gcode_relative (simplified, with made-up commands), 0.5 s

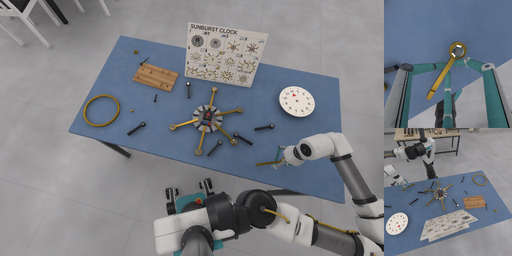R 194 -468 869, 0 0 -100, -100 9 0, 17, tips 0 -10 198, 16 8 200, -15 8 201. Base. Camera 133 -22 1754, 35 -7 -93, -22 -98 -1

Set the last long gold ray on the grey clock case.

G91 G1 X97.4 Y74.5 Z28.5 A1.1 B-0.1 C26.8 S2.6
